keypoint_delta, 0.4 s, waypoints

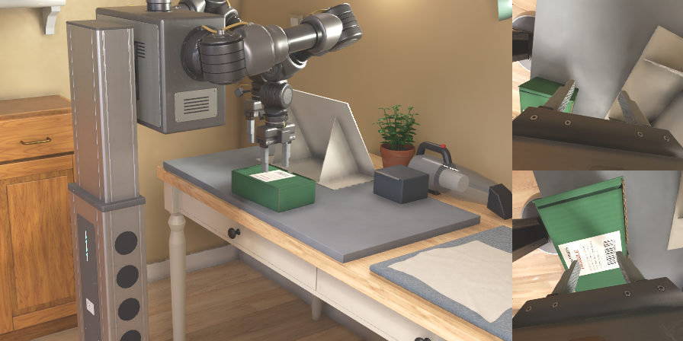R 63 610 2041, 0 100 1, 78 -1 63, 66. L 23 578 2250, 0 100 0, 72 0 70, 80. Base. Camera 733, 0 29 96, 100 -1 0

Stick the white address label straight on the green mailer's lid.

R494519496494497493494503493 L500500500 B500500500
